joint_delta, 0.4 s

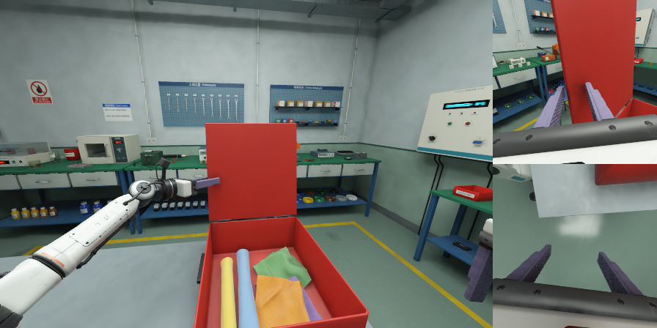R joints 112 97 -86 114 -82 115 -58, 296 -484 1022, 0 0 -100, 97 -23 0, 100. L joints 76 17 -52 49 -77 32 -38, 801 37 1128, 70 -71 -13, -69 -71 13, 45. Torso joints 332. Base. Head -8 14. Camera 162 -13 1352, 96 -13 -24, -14 -99 0

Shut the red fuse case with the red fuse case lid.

L483492544488541526406497 B500500500
